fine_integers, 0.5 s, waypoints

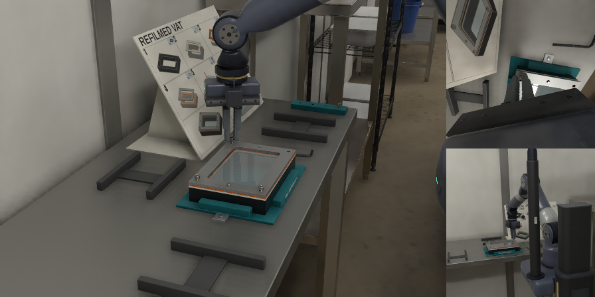R 597 111 927, 1 0 -100, -89 -45 -1, 8. Base. Camera 220 1150 1382, 33 -85 -40, -94 -35 -1
59724,11141,92708,-26761,16410,-93,840,0,0,0

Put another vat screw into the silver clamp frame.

59697,11153,92247,-26763,16411,-89,2238,-4,-20,0
